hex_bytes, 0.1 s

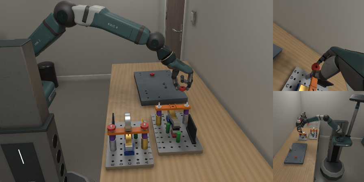R 190 421 831, 3 100 0, 99 -3 -13, 14, tips 15 27 124, 15 68 125, 7 45 65. Base. Camera 596, -1 46 89, 100 2 0

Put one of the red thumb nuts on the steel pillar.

7698558287F87F782FFFE800800800800800800800800800800800800
